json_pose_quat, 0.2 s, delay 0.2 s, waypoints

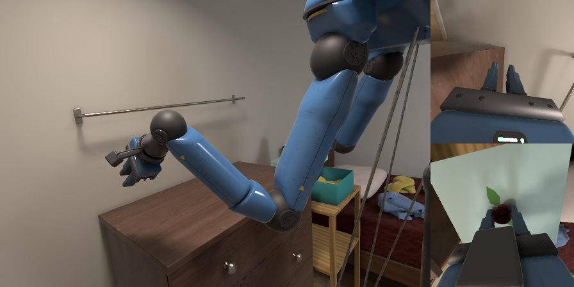R 535 -511 188, 21 0 -98, 0 -100 0, 39. L 494 542 381, 81 12 -58, 59 -15 79, 22. Base. Camera -112 800 558, 70 -69 -18, -71 -70 -10
{"right": {"position": [0.535, -0.511, 0.188], "rotation": [0.001, -0.995, 0.001, -0.103], "gripper": 0.039}, "left": {"position": [0.494, 0.542, 0.381], "rotation": [0.258, 0.657, 0.598, 0.380], "gripper": 0.022}, "base": [0.000, 0.000, 0.000]}

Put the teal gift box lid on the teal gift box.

{"right": {"position": [0.472, -0.490, 0.188], "rotation": [0.002, -0.994, 0.002, -0.105], "gripper": 0.033}, "left": {"position": [0.493, 0.541, 0.382], "rotation": [0.258, 0.658, 0.597, 0.379]}}
